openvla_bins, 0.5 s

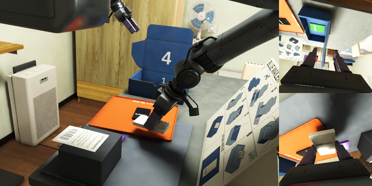R 47 95 829, -45 73 52, -47 30 -83, 62. L -24 -329 1271, 61 79 8, 33 -34 88, 55. Base. Camera 1403, 7 -92 -38

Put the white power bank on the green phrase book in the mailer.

134 73 215 117 207 153 157 128 128 128 128 128 128 148 128 128 128
